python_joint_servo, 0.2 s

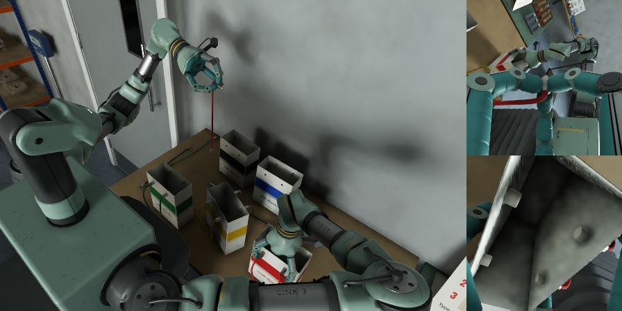R joints 110 54 -124 126 -114 82 44, 394 -268 1006, 0 0 -100, -100 -2 0, 108, tips 0 -63 146, 53 31 146, -54 31 146. L joints 76 28 -22 86 -104 110 -58, 521 89 1370, 0 -94 -34, 9 -34 94, 6, tips 0 13 132, 10 -5 132, -9 -4 132. Torso joints 452. Base. Camera -44 -408 1801, 59 44 -68, 64 -76 6
right.servo_j([1.928, 0.944, -2.164, 2.197, -1.984, 1.429, 0.764])
right.gripper.move(0.108)
right.move_thumb(0.000, -0.063, 0.146)
right.move_index(0.053, 0.031, 0.146)
right.move_middle(-0.054, 0.031, 0.146)
left.servo_j([1.334, 0.491, -0.384, 1.497, -1.814, 1.929, -1.007])
left.gripper.move(0.006)
left.move_thumb(0.000, 0.013, 0.132)
left.move_index(0.010, -0.005, 0.132)
left.move_middle(-0.009, -0.004, 0.132)
torso.move(0.452)
base.move(0.000, 0.000, 0.000)

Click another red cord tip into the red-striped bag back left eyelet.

right.servo_j([1.904, 0.943, -2.167, 2.195, -2.004, 1.413, 0.778])
right.gripper.move(0.100)
right.move_thumb(0.000, -0.060, 0.146)
right.move_index(0.048, 0.028, 0.146)
right.move_middle(-0.049, 0.028, 0.146)
left.gripper.move(0.007)
left.move_thumb(0.000, -0.004, 0.119)
left.move_index(-0.013, 0.008, 0.110)
left.move_middle(0.014, 0.008, 0.111)
